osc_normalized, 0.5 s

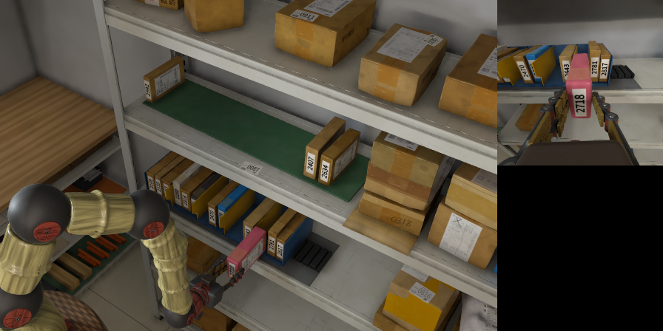R 616 -131 85, 94 6 -35, 7 -100 0, 44. Base. Camera -233 -797 1483, 61 43 -67, 58 -81 0

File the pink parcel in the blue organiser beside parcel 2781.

[0.466, 0.009, -0.060, 0.000, 0.000, -0.023, 0.47, 0.000, 0.000, 0.000]
